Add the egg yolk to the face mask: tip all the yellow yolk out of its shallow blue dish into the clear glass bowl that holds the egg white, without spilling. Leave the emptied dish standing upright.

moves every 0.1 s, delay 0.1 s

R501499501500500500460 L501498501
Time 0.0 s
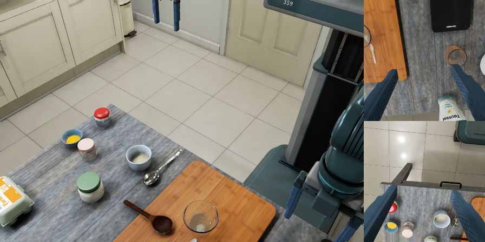C544 R487635513501600500578500437080e511572514 L558635321500600500578500437080e574572341

R498498498499503500460 L499498503500499502500
R493498494497507500460 L495498506500498505500
R487498490495512501500 L492498510500496508500
R483498488493516501466 L489497513501494510500
R481498486492518500500 L487496515501493512500
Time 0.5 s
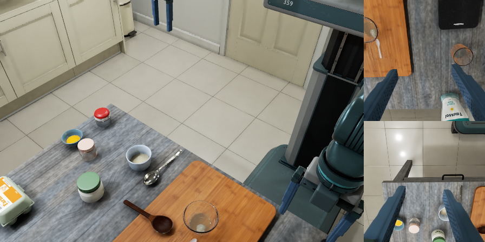C544 R483635510500600495569497428049e509572514 L555635324492600500580506441080e576572344

R480497485492518499500 L487494515501493512500
R480496485492518499500 L488493516502493512500
R481496485492518499500 L488492515502493512500
R481496486492518498500 L488491515502493512500
R480495486492517498500 L488490514503493512500
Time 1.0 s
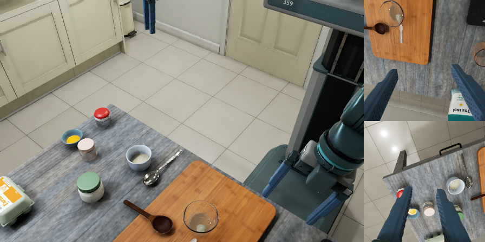C544 R472634502498598482542484411036e499572515 L547632332471596500584525452080e581572351

R480495486492517497500 L489489514503492512500
R481494486492518497500 L490488513503492512500
R481494487492518496500 L490487514503492512500
R480493487491517496500 L491486513504492512500
R480493487491517496500 L491486513504492512500
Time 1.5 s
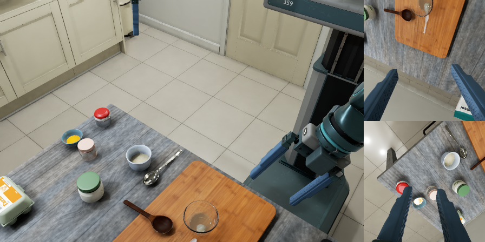C544 R461632495496595469510470405036e489572515 L541627339452587500582545466080e587572358

R480493487492517495500 L492485512504492512500
R481492487492517495500 L493484512504492512500
R480491487491517494500 L494483511505492512500
R481491488491517494500 L495483511505492512500
R480491488491516494500 L495482511505492511500
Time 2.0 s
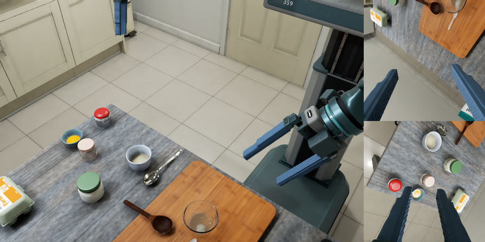C544 R450629488494590457478457413036e480572515 L537620345435576498575564482080e593572365

R481491488491516493500 L496482511506492511500
R480490489491516493500 L497481510506492511500
R480490490491516492500 L498481508506491511500
R481489490491515492500 L499480508506491511500
R481488490491515492500 L500480508507492511500
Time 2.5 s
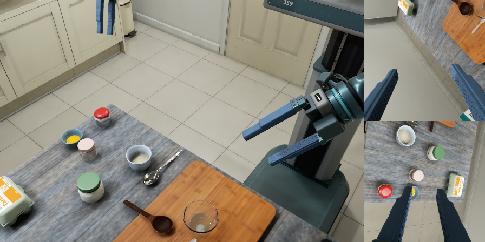C544 R437624481491583444446449433036e468572516 L534610350421560494561580502080e600572374

R480488490491515491500 L501480508507492511500
R480488490491515491500 L502479507507492511500
R480488490491515491500 L502479507507492511500
R481487491491514490500 L504480506507492511500
R481487492490514490500 L505480506508492511500
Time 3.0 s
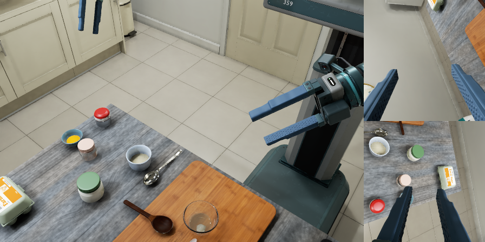C544 R427620476488575435424451457036e461572517 L534602353412547489544588519080e605572379

R480486492490514490500 L506480505508492511500
R481486492490513489500 L506480505508492511500
R480486492490513489500 L507480504508492511500
R480486493490513489500 L508481504509492511500
R481486493490512488500 L510481504509492510500
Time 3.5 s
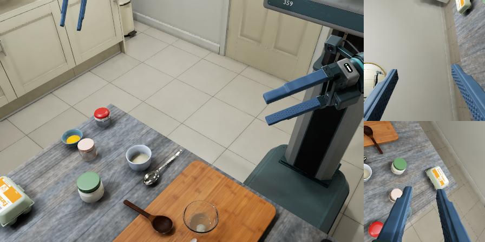C544 R416614472486566426408463485036e451572518 L536592356407532482523590537080e611572386

R481486493490512488500 L511481503508492510500
R480485494490512488500 L511481503509492510500
R481485494490511488500 L511482502509492511500
R481485495490511488500 L513483502509492510500
R481485495490511487500 L514484502509492510500
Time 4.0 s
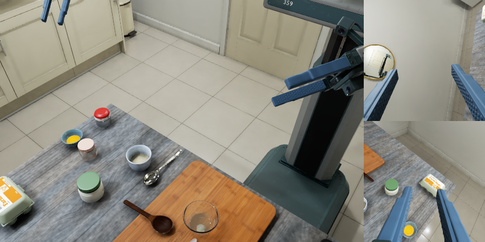C544 R405607468483556419402484510036e442572519 L541584357406518472501584554080e616572393

R480484496490510487500 L515484502510493510500
R480483496489510487500 L515484501510493511500
R480483496489509487500 L516485501510493510500
R481484496490509486500 L517486501510493510500
R483485497491508488500 L516488501509493509500
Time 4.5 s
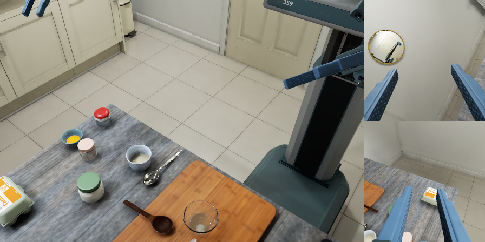C544 R394600466480545413405512528036e432572520 L548577357408508462479572566080e622572400

R487487498492507490500 L513490500507494508500
R492490500495504493500 L509493501505497505500
hold
L503498500
R502497500
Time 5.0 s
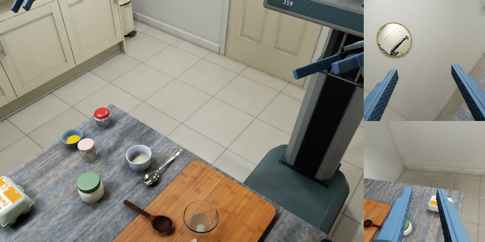C544 R388597465479539410410527533036e427572521 L553574357410503457468562571080e625572404

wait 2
R502498500 L502499500
R502499500 L502501500
R502502500e501505500 L502504500e500505501
R502506500e501509500 L502507500e500509501
R502510500e501513500 L502511501e500513501
R502514500e501517500 L502515501e500517501
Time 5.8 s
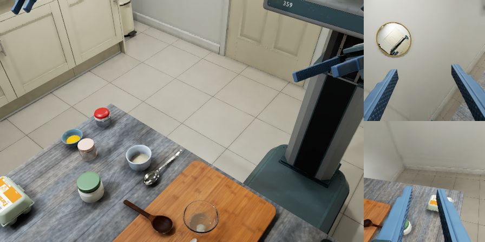C544 R388599465479539410410527533036e427574521 L553576357410503457468562571080e625574404

R502517500e501520500 L502518500e500520501
R502520500e501521500 L502521500e500521501
R502523500e500522499 L502524500e500522501
R502526501e500523499 L502527500e500523501
R501526501e500523499 L502527500e500523501
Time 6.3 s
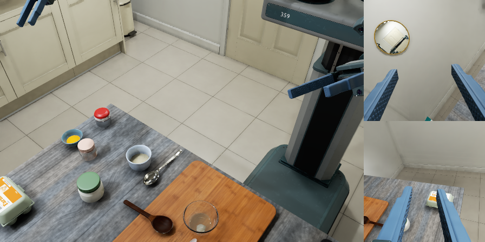C544 R388609465479539411410527533036e427584521 L553586357410503457468563571080e625584404

R501524500e500523499 L502525500e500523501
R502523500e501523499 L502524501e500523501
R502524500e501523500 L502525501e500523501
R502523501e501523500 L502524500e500523501
R502522500e501523500 L502523500e500523501
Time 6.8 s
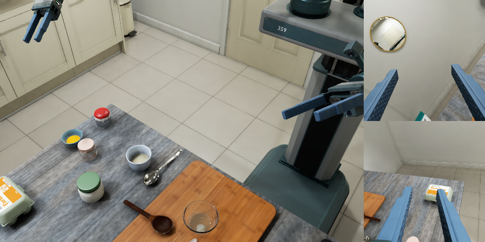C544 R388622465479540411410527534036e427597520 L553600358410505457469562572080e625597404

R502522500e501523500 L502523500e500523501
R502523500e501523500 L502524500e500523501
R501523501e500523500 L502524500e500523501
R501523501e500523500 L502524500e500523501
R502523501e501523500 L502524501e500523501
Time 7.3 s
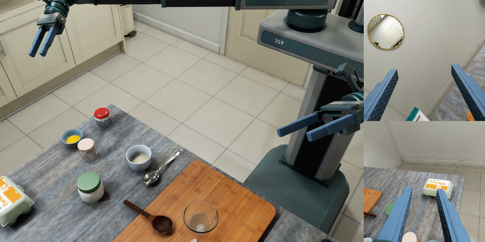C544 R388635465479540411410527534036e426609520 L553612357410504457469562572080e625609404

R502524500e501523499 L502525501e500523501
R502524500e501523499 L502525500e499523501
R501522500e501523500 L501523500e499523500
R502522500e501523500 L501523500e499523501
R502523500e501523500 L502524500e500523501
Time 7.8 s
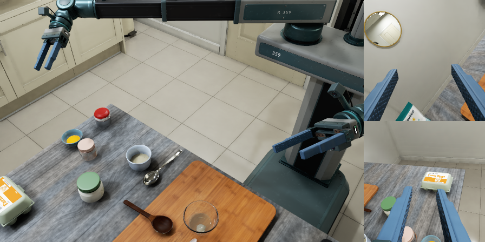C544 R388647465479540411410527534036e426622521 L553625357410505457469562572080e625622404

R502523500e501523500 L502524500e500523501
R501523500e500523500 L502524500e500523501
R501523501e500523500 L502524501e500523501
R501523501e501523500 L502524500e500523501
R502524500e501523500 L502525500e500523501
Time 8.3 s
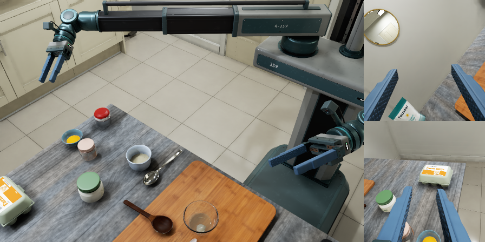C544 R388660465479540411410527534036e426634521 L553637357410505457469562572080e625634404

R502523500e501523500 L501524500e499523501
R502523500e501523500 L501524500e500523501
R501523501e501523500 L502524500e500523501
R501522500e501523500 L502523500e500523501
R501522500e501523500 L502524501e500523501
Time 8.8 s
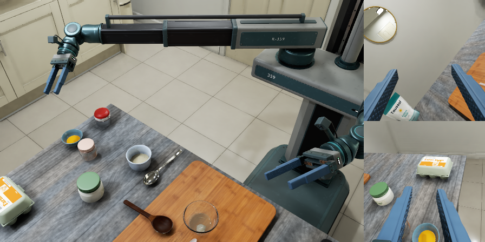C544 R388672465479540411410527534036e427647521 L553650357410505457469562572080e625647404

R502524500e501523499 L501525501e500523501
R502524500e501523500 L502524500e500523501
R502523500e501523500 L502524500e500523501
R501521500e501523500 L502522500e500523501
R501518501e501523501 L501519500e500523501
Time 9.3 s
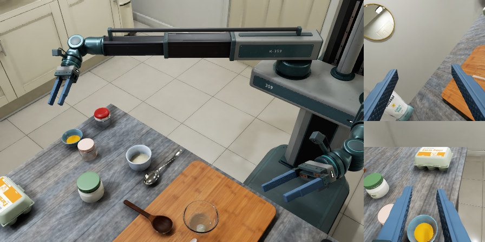C544 R388685465479540411410527534036e427659520 L553662357410505457469562572080e626659404

R501514501e501520502 L501516500e500520501
R502510500e501515501 L502511500e500515501
R502506500e501509500 L502507501e500509501
R501502500e501505500 L502504500e500505501
L501501500
